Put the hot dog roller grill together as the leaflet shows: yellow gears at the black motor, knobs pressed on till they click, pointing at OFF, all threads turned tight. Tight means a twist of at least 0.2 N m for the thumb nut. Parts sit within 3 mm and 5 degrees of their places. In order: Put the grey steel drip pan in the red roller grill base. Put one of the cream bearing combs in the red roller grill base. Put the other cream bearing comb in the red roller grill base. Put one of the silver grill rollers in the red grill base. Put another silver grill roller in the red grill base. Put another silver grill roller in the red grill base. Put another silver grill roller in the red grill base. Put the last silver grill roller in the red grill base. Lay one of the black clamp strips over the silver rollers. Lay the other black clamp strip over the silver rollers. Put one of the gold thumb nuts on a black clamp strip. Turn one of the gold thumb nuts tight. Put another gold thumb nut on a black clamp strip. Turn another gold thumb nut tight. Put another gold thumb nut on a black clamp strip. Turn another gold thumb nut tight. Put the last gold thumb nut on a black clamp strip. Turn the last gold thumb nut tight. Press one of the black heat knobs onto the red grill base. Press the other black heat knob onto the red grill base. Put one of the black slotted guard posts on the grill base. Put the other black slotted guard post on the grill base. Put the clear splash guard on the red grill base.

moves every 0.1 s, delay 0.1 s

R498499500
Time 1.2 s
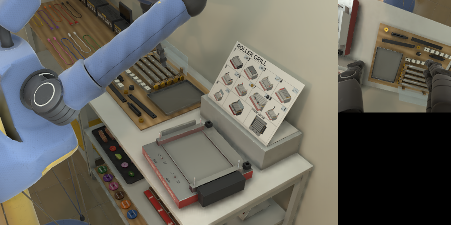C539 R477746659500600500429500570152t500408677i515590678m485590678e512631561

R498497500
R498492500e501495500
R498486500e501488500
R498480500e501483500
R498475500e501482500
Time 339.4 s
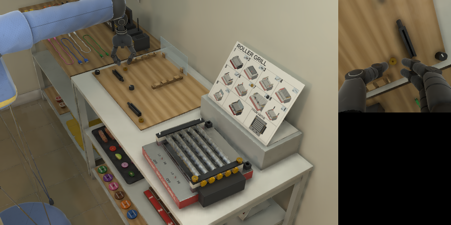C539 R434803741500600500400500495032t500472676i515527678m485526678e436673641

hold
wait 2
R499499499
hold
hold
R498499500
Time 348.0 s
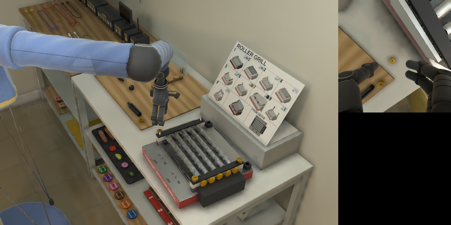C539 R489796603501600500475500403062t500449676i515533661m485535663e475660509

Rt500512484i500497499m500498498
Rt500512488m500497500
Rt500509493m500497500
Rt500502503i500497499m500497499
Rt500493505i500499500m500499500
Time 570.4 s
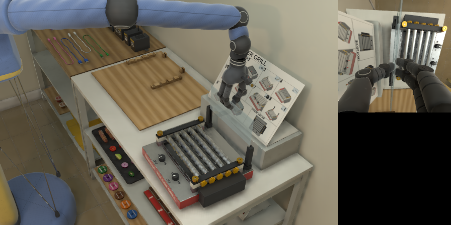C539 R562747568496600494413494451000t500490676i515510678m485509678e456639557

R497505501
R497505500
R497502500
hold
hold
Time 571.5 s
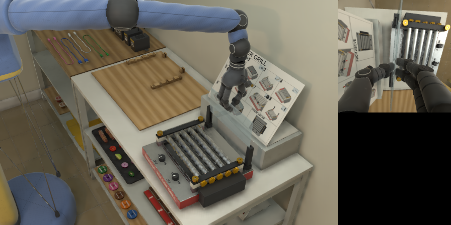C539 R562751569496600494413494451000t500490676i515510678m485509678e457641558

R500518496t500521489m500479489
R498525498501500500500
R497527500
R497524500
R496517500
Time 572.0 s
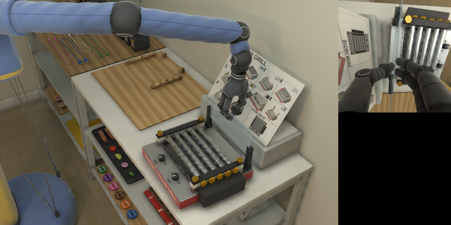C539 R563763567494600497413493451000t500489676i515510678m485509678e459650560

R497510500
R497506500
R497505500
R497502500
hold
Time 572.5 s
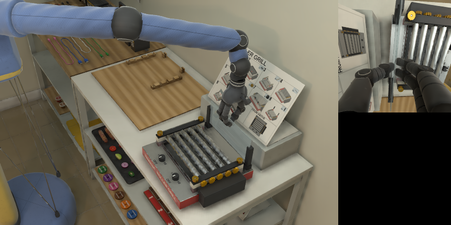C539 R562769567495600497413494451000t500489676i515510678m485509677e459653560

hold
hold
R497499501t500516492i500487494m500484492
Rt500506498i500496498m500494498
Rt500499500i500501500m500501500
R496499500t500498500i500502500m500502500
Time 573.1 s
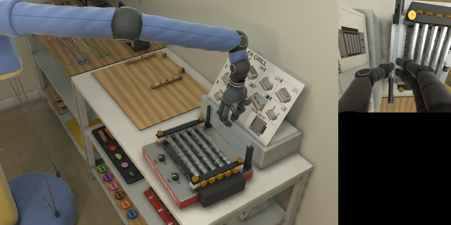C539 R563769567495600497413494451000t500489676i515510678m485509678e459653560

Rt500497500i500503500m500503500
Rt500496500i500504500m500504500
Rt500487500i500511500m500512500
Rt500489500
Ri500507500m500508500
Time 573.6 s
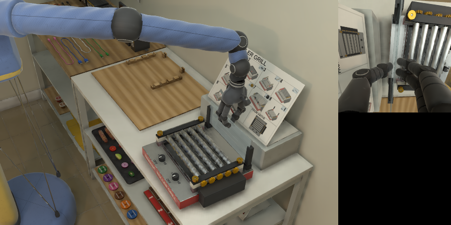C539 R562770567495600497413494451016t500480677i515519678m485518678e459653560

Rt500498500
R497495500
R497483500
R497468500
R497459500
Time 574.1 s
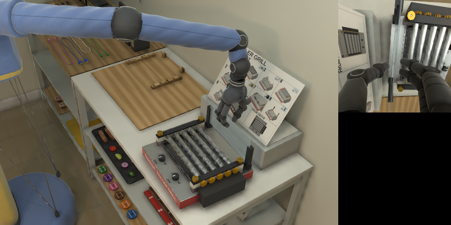C539 R563765567495600497413494451026t500475677i515523678m485523678e458649559

R496458501e503486517
R496464501
R497472500
R497485499
hold
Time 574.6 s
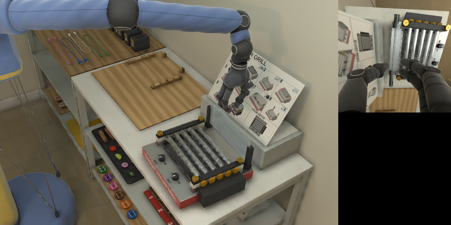C539 R562747567495600497413494451026t500475677i515523678m485523678e457640559

hold
hold
hold
hold
hold
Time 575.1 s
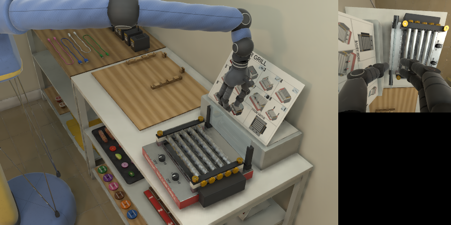C539 R563747567495600497413494451026t500475677i515523678m485523678e457640559

hold
hold
hold
hold
hold
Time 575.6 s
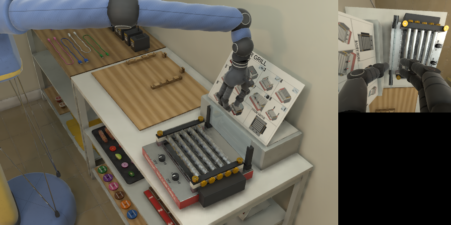C539 R563747567495600497413494451026t500475677i515523678m485523678e457640560

hold
hold
hold
hold
hold
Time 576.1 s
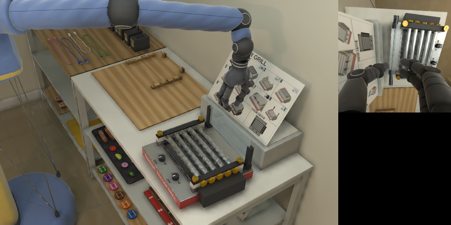C539 R562747567495600497413494451026t500475677i515523678m485523678e457640559

done
